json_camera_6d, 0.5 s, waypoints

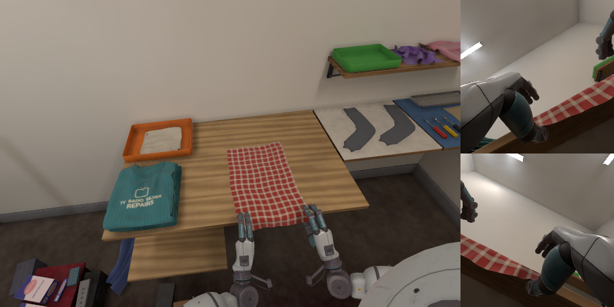R 306 251 949, -25 -61 75, -9 -76 -64, 71, tips 21 12 153, 30 104 155, 6 104 154. L 59 281 950, -2 -64 77, 6 77 64, 72, tips 21 -12 153, 30 -104 154, 6 -104 154. Base. Camera 1660, -6 -71 -71
{"right": {"position": [0.306, 0.251, 0.949], "rotation": [-0.963, 0.234, -0.135, -0.094, -0.759, -0.644], "gripper": 0.071, "thumb": [0.021, 0.012, 0.153], "index": [0.030, 0.104, 0.155], "middle": [0.006, 0.104, 0.154]}, "left": {"position": [0.059, 0.281, 0.950], "rotation": [0.998, -0.057, -0.026, 0.061, 0.768, 0.637], "gripper": 0.072, "thumb": [0.021, -0.012, 0.153], "index": [0.030, -0.104, 0.154], "middle": [0.006, -0.104, 0.154]}, "base": [0.000, 0.000, 0.000]}

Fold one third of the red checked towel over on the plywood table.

{"right": {"position": [0.306, 0.247, 0.930], "rotation": [-0.963, 0.234, -0.135, -0.094, -0.758, -0.645], "gripper": 0.071, "thumb": [0.021, 0.012, 0.153], "index": [0.030, 0.104, 0.155], "middle": [0.006, 0.104, 0.154]}, "left": {"position": [0.059, 0.275, 0.929], "rotation": [0.998, -0.057, -0.026, 0.060, 0.767, 0.638], "gripper": 0.072, "thumb": [0.021, -0.012, 0.153], "index": [0.030, -0.104, 0.154], "middle": [0.006, -0.104, 0.154]}, "base": [0.000, 0.000, 0.000]}
